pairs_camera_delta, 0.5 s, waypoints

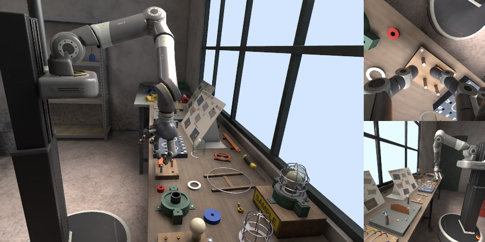R -82 150 891, -11 92 37, -67 -34 65, 22, tips 0 -24 176, 30 125 156, 0 21 178, -30 120 161. Base. Camera 531, 6 -95 -32

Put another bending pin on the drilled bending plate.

position x=-4 y=+38 z=+14 rotation rx=+0.0 ry=+0.0 rz=-0.1 grip=+1 thumb thumb_x=+0 thumb_y=+0 thumb_z=+0 index index_x=+0 index_y=+0 index_z=+0 middle middle_x=+0 middle_y=+0 middle_z=+0 ring ring_x=+0 ring_y=+4 ring_z=-4
